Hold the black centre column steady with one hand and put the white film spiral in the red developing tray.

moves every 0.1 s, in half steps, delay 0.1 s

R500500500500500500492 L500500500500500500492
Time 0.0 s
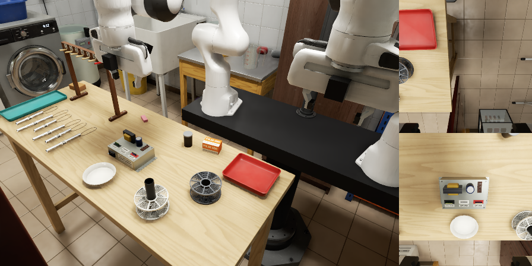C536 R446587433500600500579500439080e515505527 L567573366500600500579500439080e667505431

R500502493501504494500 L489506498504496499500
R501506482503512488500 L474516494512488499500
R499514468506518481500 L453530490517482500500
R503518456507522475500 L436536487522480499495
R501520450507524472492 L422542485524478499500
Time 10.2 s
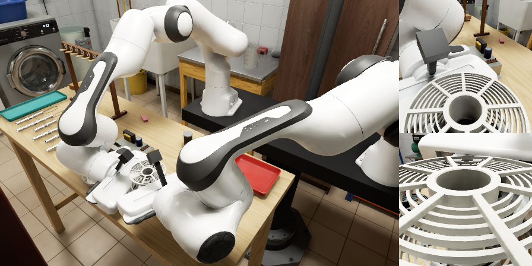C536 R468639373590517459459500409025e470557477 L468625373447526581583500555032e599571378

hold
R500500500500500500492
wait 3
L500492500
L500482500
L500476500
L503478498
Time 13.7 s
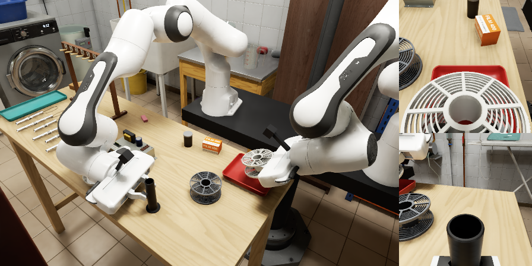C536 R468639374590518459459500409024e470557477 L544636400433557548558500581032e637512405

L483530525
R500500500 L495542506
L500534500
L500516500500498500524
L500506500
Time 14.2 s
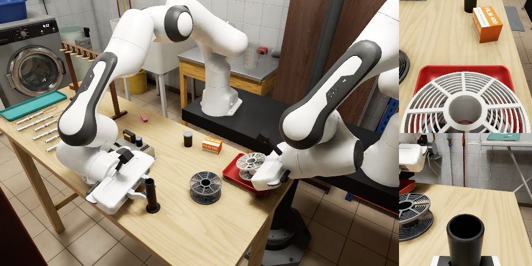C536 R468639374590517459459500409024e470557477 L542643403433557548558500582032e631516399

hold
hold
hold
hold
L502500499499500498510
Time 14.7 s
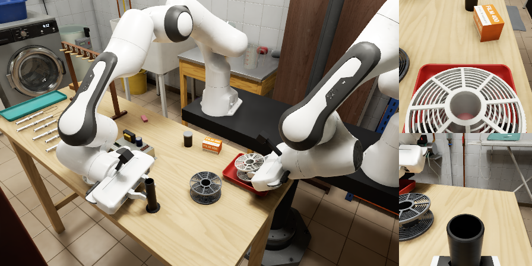C536 R468639374590517459459500409024e470557477 L542644403433557547558500582056e631516399

L506506498495502494500
L511510495492502489506
L513514491491500487500
L515514487492498489500
L516518488492500489500
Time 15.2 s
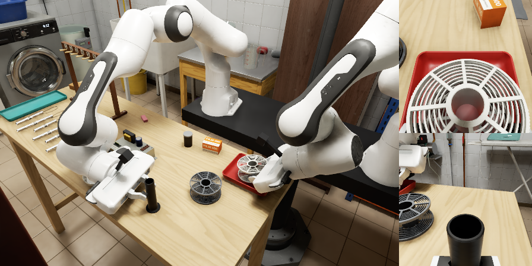C536 R468639374590517459459500409024e470557477 L545646401439566544558500582071e631516400

L516520491492500489500
hold
L502504499
hold
hold
L508500494
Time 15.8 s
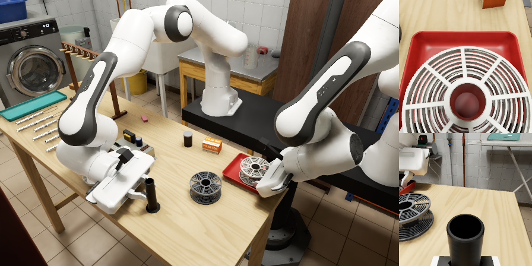C536 R468639374590517459459500409024e470557477 L547649400442570541558500582072e630516399

L516498488
L523488483
L524474482
L529458479
L532446476
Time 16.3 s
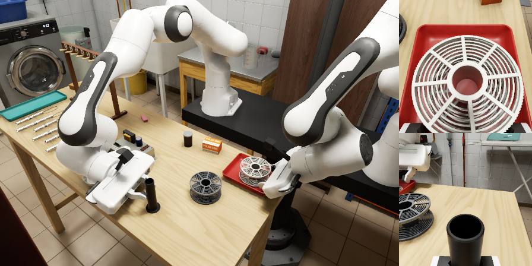C536 R468639374590517459459500409024e470557477 L552645396442570541558500582072e636512404

L531438478
L527440483
L518450487
R500500500500500500532 L511464492
L504482495
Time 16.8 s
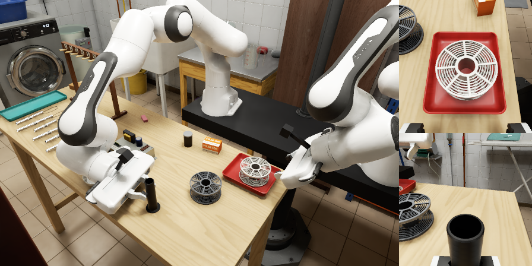C536 R468639374590517459459500409024e470557477 L559630391442570541558500582072e648506419

L502494499
hold
hold
hold
hold
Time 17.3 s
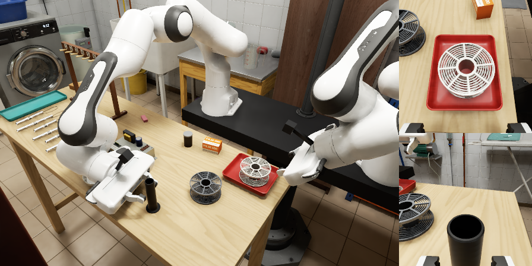C536 R468639374590517459459500409056e470557477 L559629391442570541558500582072e648506420

hold
R498500501
R485498506
R469494512
R454484521502500506500 L500500500499500498500
R448472523504500509500
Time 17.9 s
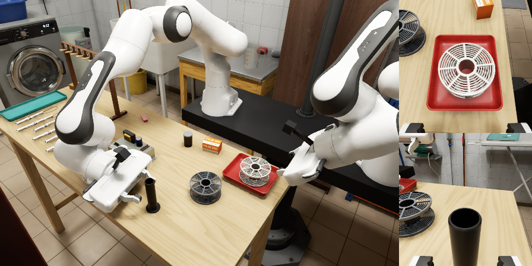C536 R462637376589519460459500409056e468557479 L559629391442571541558500582072e648506420

R448458523505500514500
R455456520507500512500
R472456513504500509500
R483470507
R492486503
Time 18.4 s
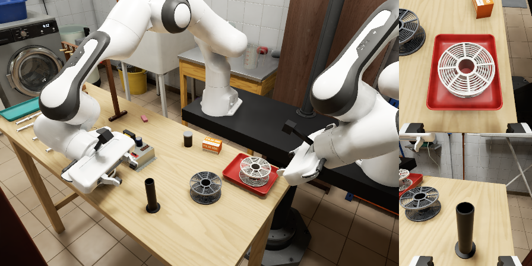C536 R452627381587529460458500409056e469550483 L559629391443571541558500582072e648506420

R497496500501500502500
R500498500
hold
R500500500
hold
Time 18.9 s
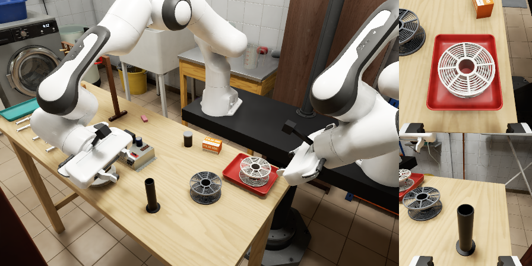C536 R452626381587530460458500409056e469549483 L559629391443571541558500582072e648506420

hold
hold
hold
hold
hold
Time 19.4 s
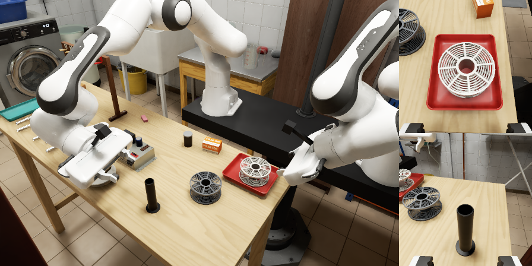C536 R452626381587530460458500409056e469549483 L559629391443571541558500582072e648506420

hold
hold
hold
hold
hold
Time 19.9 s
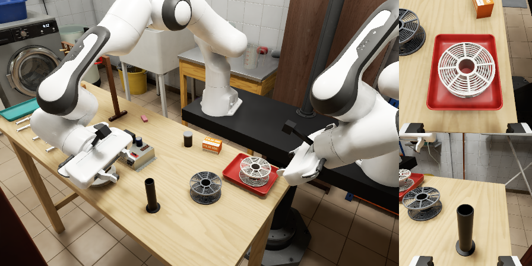C536 R452626381587530460458500409056e469549483 L559629391443571541558500582072e648506420

done
